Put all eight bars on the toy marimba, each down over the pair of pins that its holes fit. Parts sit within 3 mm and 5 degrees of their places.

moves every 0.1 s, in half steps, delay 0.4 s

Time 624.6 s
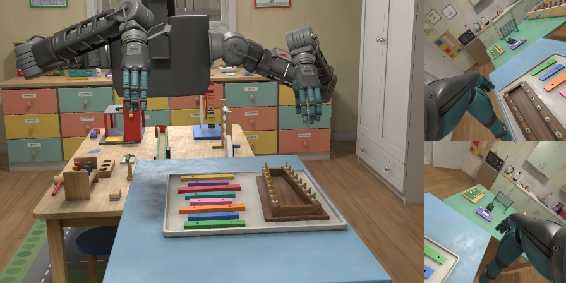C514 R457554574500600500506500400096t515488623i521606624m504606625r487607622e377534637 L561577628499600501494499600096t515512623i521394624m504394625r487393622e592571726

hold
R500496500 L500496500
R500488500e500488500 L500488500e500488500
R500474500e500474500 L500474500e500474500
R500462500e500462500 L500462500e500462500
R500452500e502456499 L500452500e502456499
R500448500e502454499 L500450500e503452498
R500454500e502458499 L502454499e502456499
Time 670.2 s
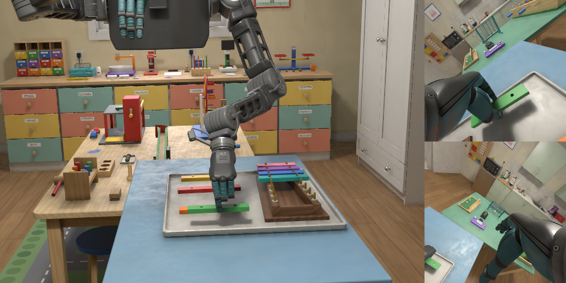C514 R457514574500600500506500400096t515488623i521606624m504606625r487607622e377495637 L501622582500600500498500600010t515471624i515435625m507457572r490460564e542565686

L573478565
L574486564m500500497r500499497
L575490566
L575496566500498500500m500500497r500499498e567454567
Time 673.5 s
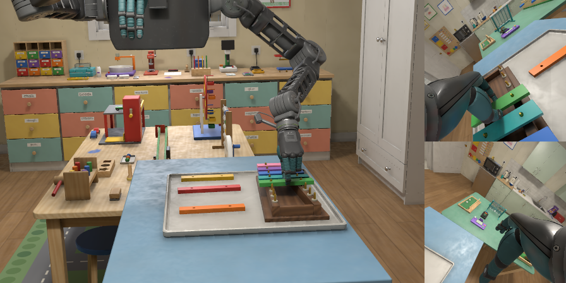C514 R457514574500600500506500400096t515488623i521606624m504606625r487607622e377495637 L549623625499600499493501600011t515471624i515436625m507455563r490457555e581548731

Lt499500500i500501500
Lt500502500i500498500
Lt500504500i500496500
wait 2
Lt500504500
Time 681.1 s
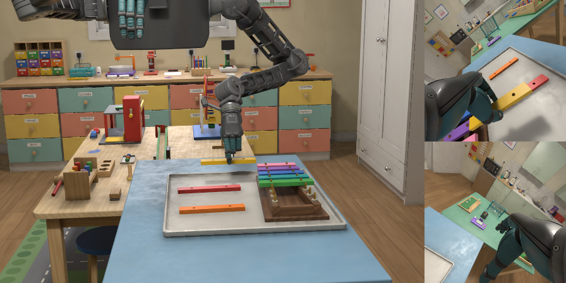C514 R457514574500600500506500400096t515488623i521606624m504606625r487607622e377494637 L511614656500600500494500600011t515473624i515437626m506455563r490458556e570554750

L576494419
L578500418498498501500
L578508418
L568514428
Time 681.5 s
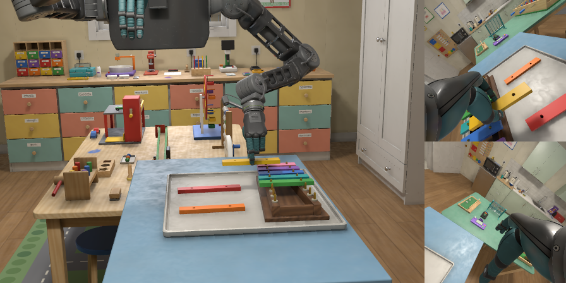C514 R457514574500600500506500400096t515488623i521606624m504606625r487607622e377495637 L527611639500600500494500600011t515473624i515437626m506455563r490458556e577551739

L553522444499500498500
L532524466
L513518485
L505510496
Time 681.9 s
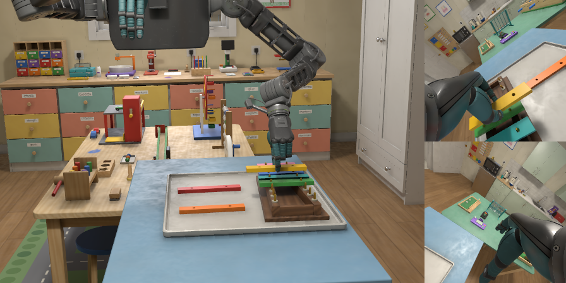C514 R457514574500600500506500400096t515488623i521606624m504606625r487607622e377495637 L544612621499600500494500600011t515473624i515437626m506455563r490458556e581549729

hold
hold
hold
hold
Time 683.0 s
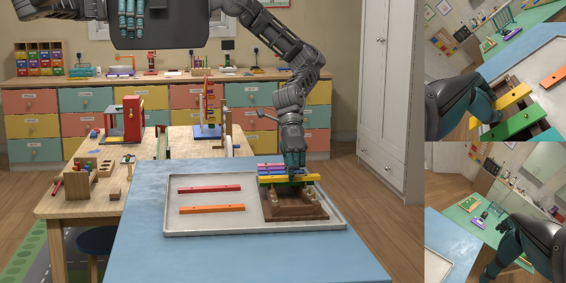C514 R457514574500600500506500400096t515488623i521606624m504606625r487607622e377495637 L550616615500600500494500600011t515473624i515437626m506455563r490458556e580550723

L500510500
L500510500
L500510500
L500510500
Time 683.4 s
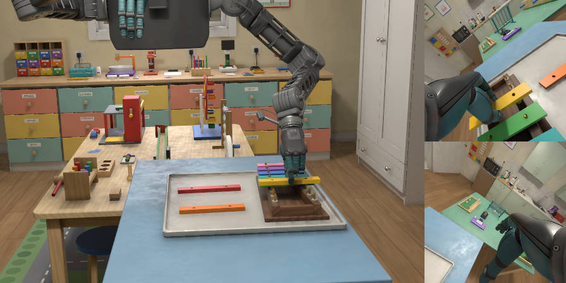C514 R457514574500600500506500400096t515488623i521606624m504606625r487607622e377495637 L550619614500600500495500600011t515473624i515437626m506455563r490458556e579551723

L500510500
L500510500
L500508500
hold
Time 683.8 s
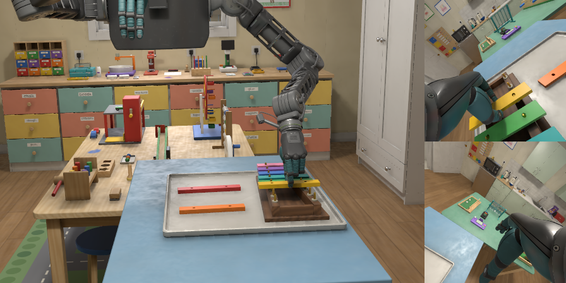C514 R457514574500600500506500400096t515488623i521606624m504606625r487607622e377495637 L549621614500600500495500600011t515473624i515437626m506455563r490458556e578552723

hold
Lt500491498i501509498
Lt500497499i500503499
Lt500501500i500499500
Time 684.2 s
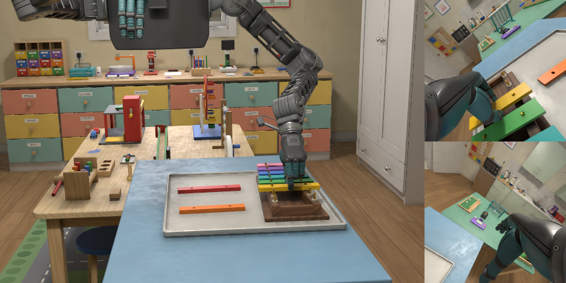C514 R457514574500600500506500400096t515488623i521606624m504606625r487607622e377495637 L549623614500600500495500600011t515473624i515437626m506455563r490458556e577553723

L501502502t500503500i500497500
Lt500504500i500496500
hold
Lt500504500
Lt500504500
L500498503t500505501
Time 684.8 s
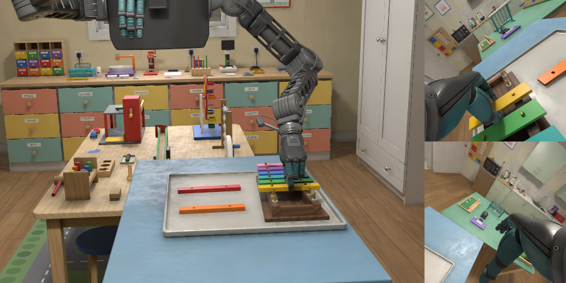C514 R457514574500600500506500400096t515488623i521606624m504606625r487607622e377495637 L549623614500600500495500600014t515474624i515434626m506455563r490458556e577553723

L498490501
L496476501t499506501
L483456498e512486496
L465442497t500501500i500499500m500501503r500501502
L434450490500498500500t500497500m500500506r500501505
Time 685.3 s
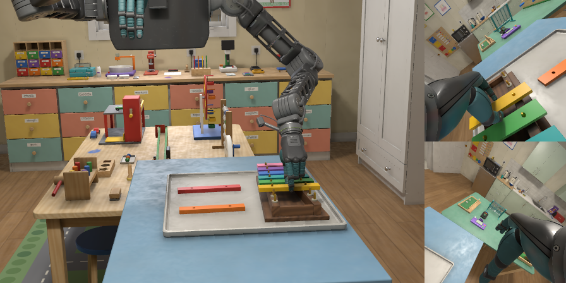C514 R457514574500600500506500400096t515488623i521606624m504606625r487607622e377495637 L550622614500600500495500600017t516475624i515432626m506455563r490458556e577553723

L405468484t500496500m500501507r500501505
L388492482m500502504r500501506
L391512483500498500500m500501504r500501505
L395528485
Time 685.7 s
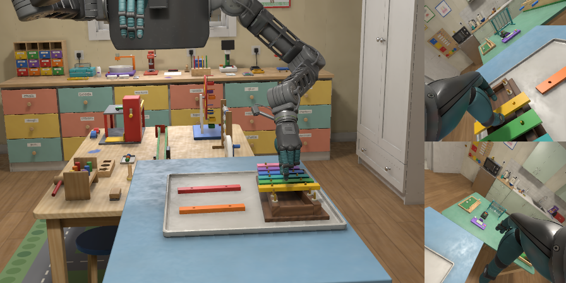C514 R457514574500600500506500400096t515488623i521606624m504606625r487607622e377494637 L545613614500600499494501600021t515480625i515431626m506456565r490458557e579551722

L395538485500498500500r500500502
L398550485500498500500m500499502
L406556486e428532469
L427556490500498500500
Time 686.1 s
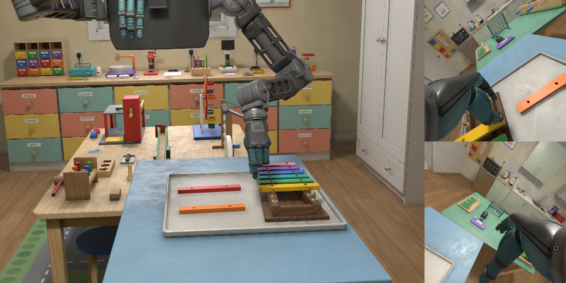C514 R457514574500600500506500400096t515488623i521606624m504606625r487607622e377494637 L522612610500600500493500600017t515476625i515430626m506458571r490460565e568561715

L454550492
L476536498
L492518499
L500506500
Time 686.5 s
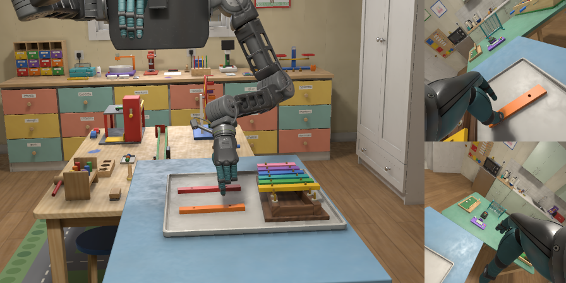C514 R457514574500600500506500400096t515488623i521606624m504606625r487607622e377494637 L501623607500600500492500600018t515476625i515430626m506457573r490460566e552570708

L502502499
hold
hold
hold
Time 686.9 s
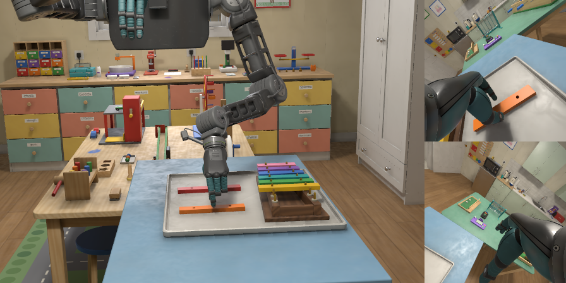C514 R457514574500600500506500400096t515488623i521606624m504606625r487607622e377494637 L496629606500600500491500600018t515476625i515430626m506457574r490460566e545572707

L500502500t500501500i500498500
L498506501501500502500
L497510502
L498512501t500501500
L500512500
L500510500
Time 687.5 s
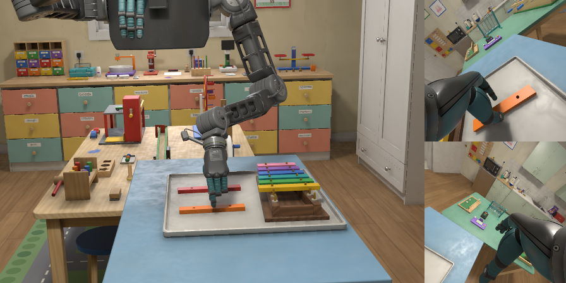C514 R457514574500600500506500400096t515488623i521606624m504606625r487607622e377494637 L496629606500600500491500600018t515476625i515430626m506457574r490460566e545572707

L500510500
L500510500
L500508500
hold
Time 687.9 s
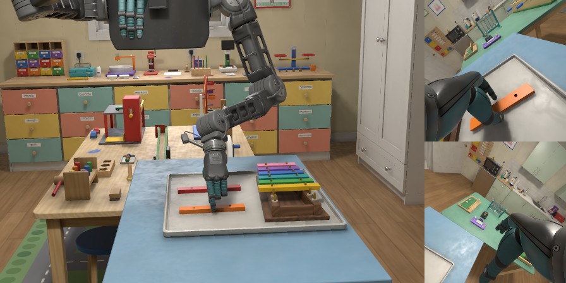C514 R457514574500600500506500400096t515488623i521606624m504606625r487607622e377495637 L496632606500600500491500600020t515477625i515429626m506457574r490460566e545572707

hold
Lt500494500i500507500
hold
Lt500494500i500507500
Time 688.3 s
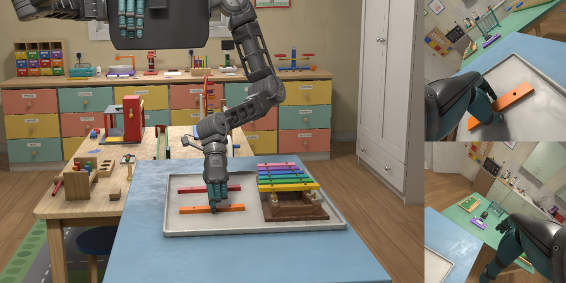C514 R457514574500600500506500400096t515488623i521606624m504606625r487607622e377494637 L496634606500600500491500600020t515478625i515429626m506457574r490460566e544572707

Lt500494500i500508500
Lt500499499i500504499
Lt500495498i501508497r500500499
Lt501490497i502511496m500500497r500500497
Lt501486496i502512496
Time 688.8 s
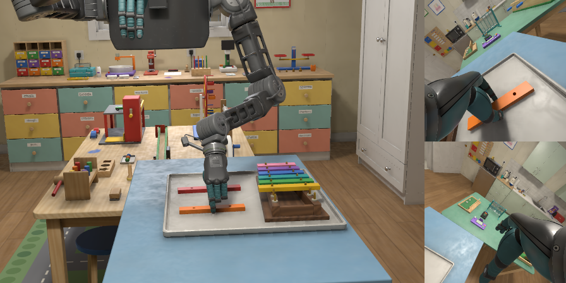C514 R457514574500600500506500400096t515488623i521606624m504606625r487607622e377494637 L496634606500600500491500600013t515473625i515434626m506457574r490460566e544573707

Li502511497m500500497r500500497
Lm500500497r500500497
Lt501488497m500500497
Lm500500497r500500497
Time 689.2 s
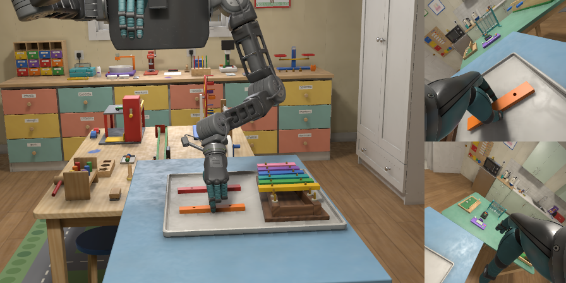C514 R457514574500600500506500400096t515488623i521606624m504606625r487607622e377495637 L496634606500600500491500600012t515473624i515436625m506456573r490460565e544573707

L500498500
L500486500i501512497m500500497r500499497
L502468499
L509444498
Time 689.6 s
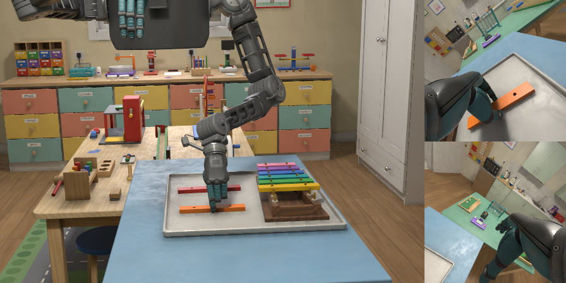C514 R457514574500600500506500400096t515488623i521606624m504606625r487607622e377494637 L496634606500600500491500600011t515472624i516436625m507456569r490459561e544573707

L522428499t502488497m500499497r500499498
L539420498500502500500e545480496
L556422497
L572432495
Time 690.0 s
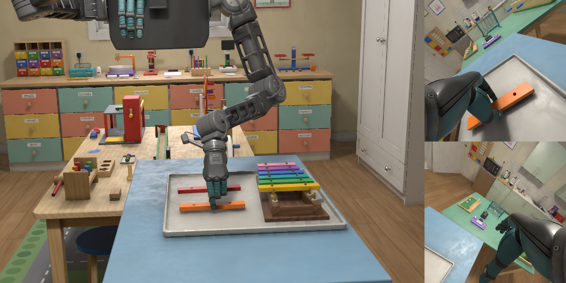C514 R457514574500600500506500400096t515488623i521606624m504606625r487607622e377494637 L496631606499600500491500600011t515472624i515436626m507456566r490459558e545572707

L585448496502502499500
L592464495
L599476495500502500500
L600490496
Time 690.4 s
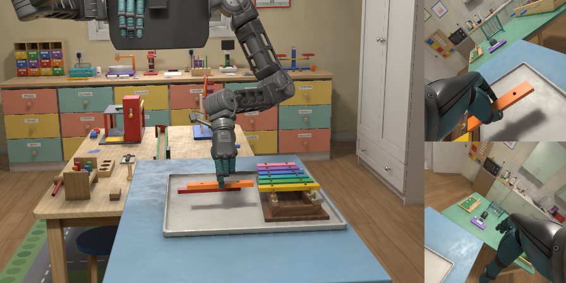C514 R457514574500600500506500400096t515488623i521606624m504606625r487607622e377494637 L504615606499600500492500600011t515472624i515436626m507455563r490458556e553569707

L600504496
L598518496
L592530495
L573538497500502500500
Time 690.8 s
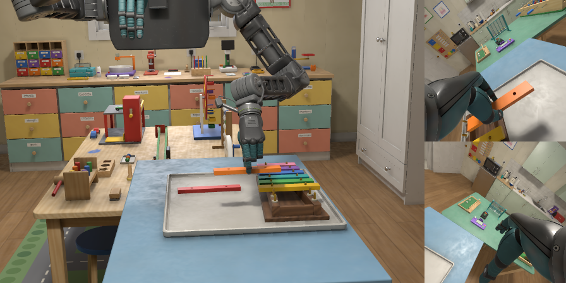C514 R457514574500600500506500400096t515488623i521606624m504606625r487607622e377495637 L523606605500600501493499600011t515472624i515436626m507455563r490458556e565562710

L549538498
L523530500
L507516500
L500506500
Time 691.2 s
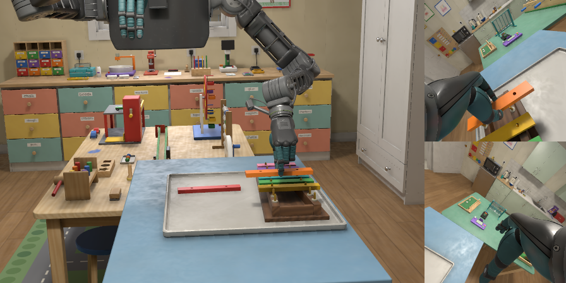C514 R457514574500600500506500400096t515488623i521606624m504606625r487607622e377495637 L544610604500600501493499600011t515472624i515436626m507455563r490458556e574555714

hold
hold
hold
hold
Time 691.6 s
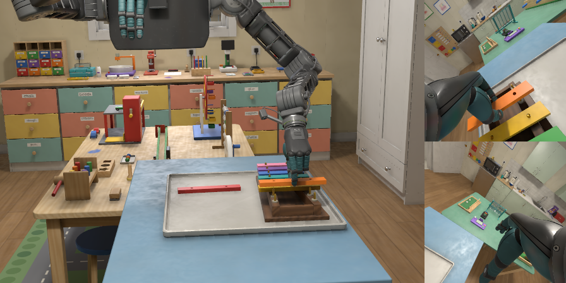C514 R457514574500600500506500400096t515488623i521606624m504606625r487607622e377495637 L550616604499600501494499600011t515472624i515436626m507455563r490458556e575555715

L499504498
L499508498500502500500t500488497r500499500
L497510500
L498510501
L500510500
L500512500
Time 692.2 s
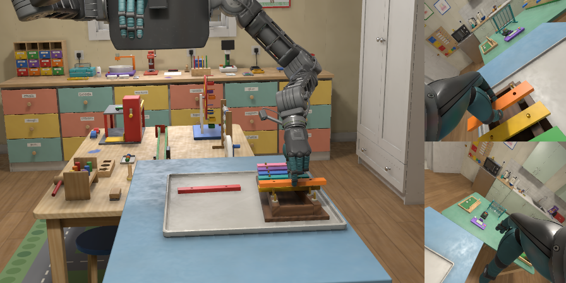C514 R457514574500600500506500400096t515488623i521606624m504606625r487607622e377494637 L550616604500600501494499600011t515472624i515436626m507455563r490458556e575555715

L500510500
L500512500
L500512500
L500510500
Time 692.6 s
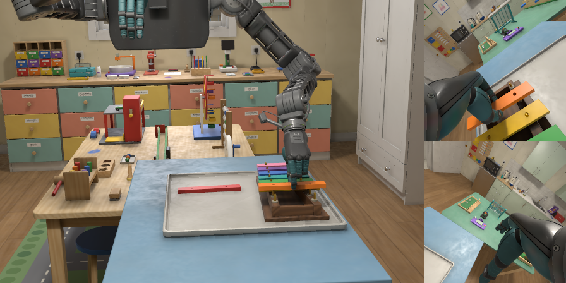C514 R457514574500600500506500400096t515488623i521606624m504606625r487607622e377494637 L550619604500600501495499600011t515472624i515436626m507455563r490457556e574555714

L500510500
L500512500
L500508500
hold
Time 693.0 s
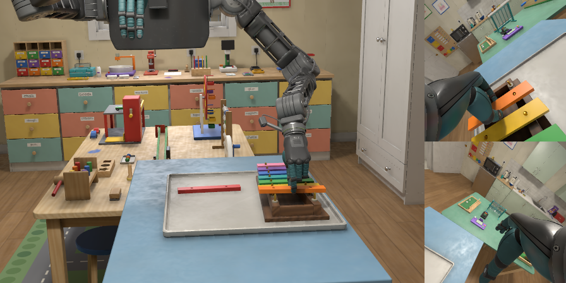C514 R457514574500600500506500400096t515488623i521606624m504606625r487607622e377494637 L550621604499600501495499600011t515472624i515436626m507455563r490457556e573556714

hold
Lt500494499i501506499
Lt500501500i500501500
Lt500502500i500498500
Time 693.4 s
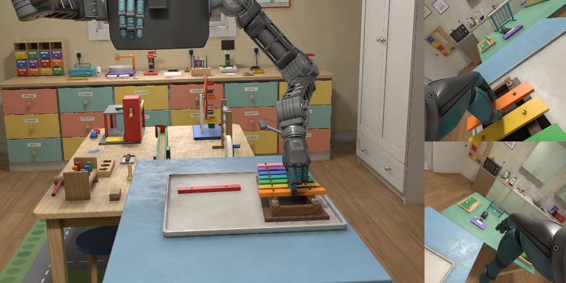C514 R457514574500600500506500400096t515488623i521606624m504606625r487607622e377494637 L550623604500600500495500600011t515472624i515436626m507455563r490457556e572557714

Lt500504500i500496500
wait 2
Lt500504500
Lt500505500
hold
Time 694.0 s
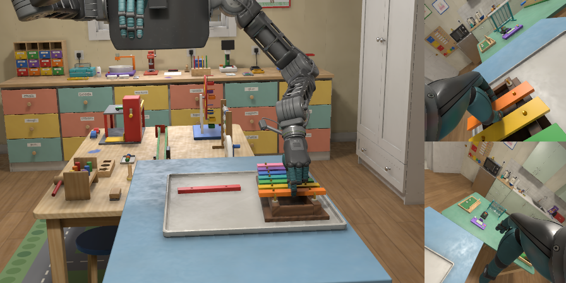C514 R457514574500600500506500400096t515488623i521606624m504606625r487607622e377495637 L550623604500600501495499600014t515474624i515434626m507455563r490457556e572557714

Lt500506501
L500496503t500506501
L500486503t500507501
L493470508
L484452515e520482513
L466446528
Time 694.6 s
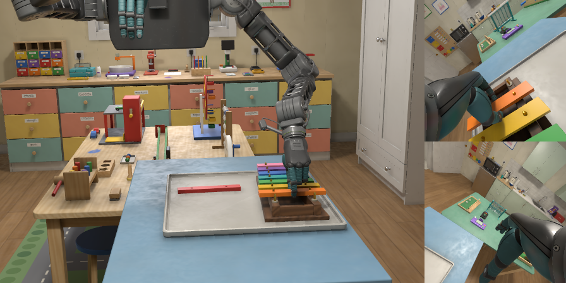C514 R457514574500600500506500400096t515488623i521606624m504606625r487607622e377494637 L550623603500600501495499600016t515475624i515432626m507455563r490457556e572557714

L444452543t500496500i500498500m500501505r500502504
L425470557500498500500t500495500m500502507r500501505
L419488565i500499499m500501508r500501505
L419502565m500500503r500501506
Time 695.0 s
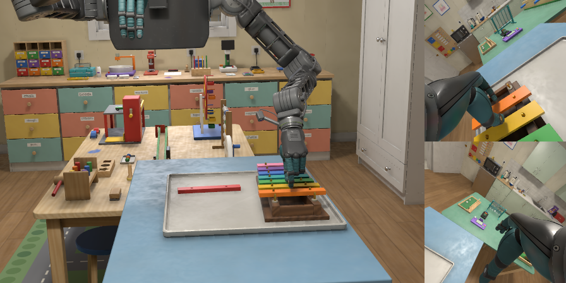C514 R457514574500600500506500400096t515488623i521606624m504606625r487607622e377494637 L547615606500600500495500600022t515481624i515432626m507455563r490457556e575555715

L420514564m500500502
L420522564500498500500m499500502r500501504
L422528562
L421532561i500501500m500500502
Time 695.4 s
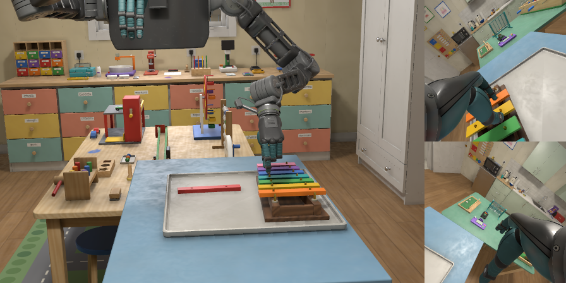C514 R457514574500600500506500400096t515488623i521606624m504606625r487607622e377494637 L532610618500600500494500600018t515477624i515430625m507457570r490458561e574556722

L422536560500498500500m500499502
L425542560
L427546559e457522533
L436546551e462518526
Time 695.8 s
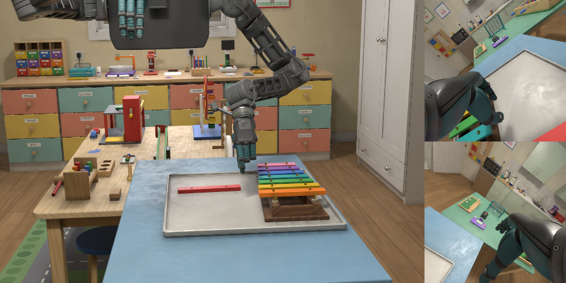C514 R457514574500600500506500400096t515488623i521606624m504606625r487607622e377494637 L515615632500600500493500600018t515476625i515430625m506457572r490460566e568561730

L452544539500498500500e467514523
L470536523
L486522511
L497510502
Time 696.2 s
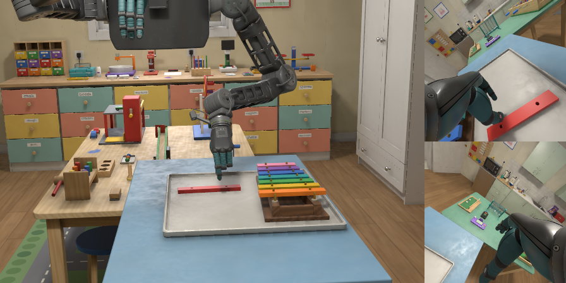C514 R457515574500600500506500400096t515488623i521606624m504606625r487607622e377494637 L499623644500600500492500600018t515476625i515431625m506456574r490460566e558567738

hold
hold
hold
hold
